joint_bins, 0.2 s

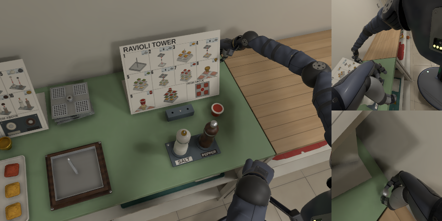R joints 65 76 -83 45 103 -37 -8, 497 -758 33, 0 0 -100, 88 -47 0, 9, tips 15 31 124, 16 66 125, 6 44 69, -9 40 61, -21 40 55. L joints 106 19 -85 114 120 -57 -15, 301 -86 265, -7 2 -100, 32 95 -1, 44, tips 15 -6 125, 15 -87 126, 6 -43 74, -10 -40 66, -22 -39 60. Torso joints 709. Base. Camera 529 211 1015, 10 -51 -85, -95 -31 7

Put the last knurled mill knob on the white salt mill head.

141 140 130 146 116 116 133 0 128 128 128 128 128 128 128 128 126 128 128 126 128 128 127 124 128 115 124 122 140 146 118 128 128 128 128 128 128 128 128 128 128 128 128 128 128 128 128 128 128 128
